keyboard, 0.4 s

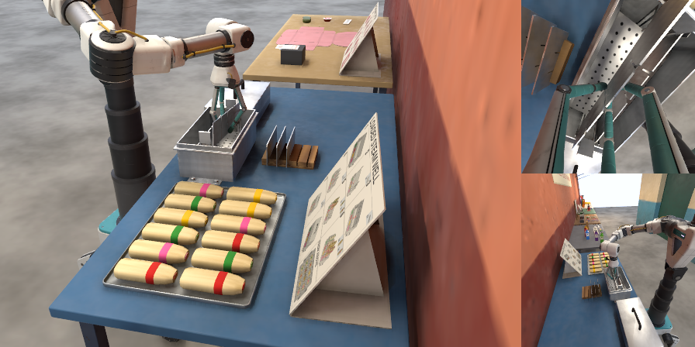R -112 592 1337, -1 100 -1, -98 -1 21, 3, tips 0 -8 198, 5 5 199, -6 5 199. Base. Camera 689, -1 49 87, 100 1 0

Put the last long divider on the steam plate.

> r4 z12 thumb 0 -7 0 index 7 3 0 middle -6 3 0
